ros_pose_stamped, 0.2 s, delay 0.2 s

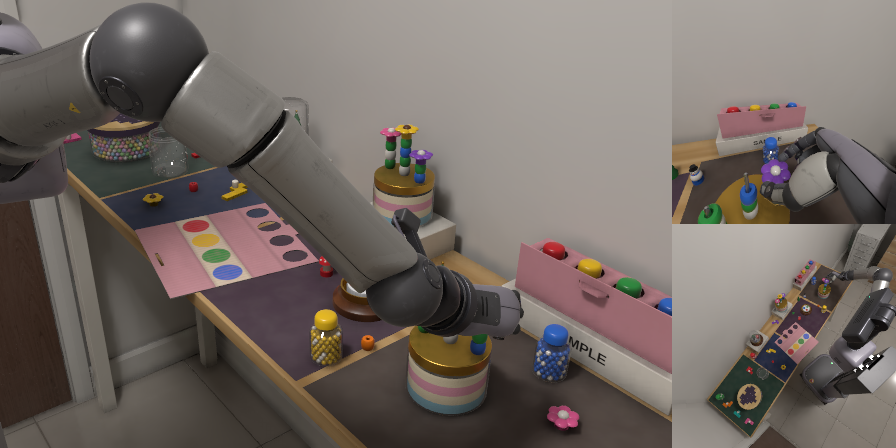R 548 -377 132, 29 63 -72, 91 -41 0, 20, tips 13 18 104, 12 62 105, 6 38 53, -8 37 47. Base. Camera 151 -949 609, 31 82 -47, 94 -35 1
pose: {position: {x: 0.5483, y: -0.3772, z: 0.1323}, orientation: {x: -0.779, y: -0.502, z: -0.316, w: 0.203}}
gripper: {position: 0.0196}
thumb: {thumb_x: 0.0128, thumb_y: 0.0178, thumb_z: 0.1042}
index: {index_x: 0.0123, index_y: 0.0621, index_z: 0.1054}
middle: {middle_x: 0.0056, middle_y: 0.0380, middle_z: 0.0529}
ring: {ring_x: -0.0083, ring_y: 0.0366, ring_z: 0.0471}
base: {forward: 0.0000, left: 0.0000, turn_left: 0.000}

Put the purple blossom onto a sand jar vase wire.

pose: {position: {x: 0.5490, y: -0.3774, z: 0.1302}, orientation: {x: -0.779, y: -0.502, z: -0.316, w: 0.202}}
gripper: {position: 0.0269}
thumb: {thumb_x: 0.0128, thumb_y: 0.0122, thumb_z: 0.1042}
index: {index_x: 0.0124, index_y: 0.0676, index_z: 0.1054}
middle: {middle_x: 0.0056, middle_y: 0.0372, middle_z: 0.0529}
ring: {ring_x: -0.0083, ring_y: 0.0367, ring_z: 0.0471}
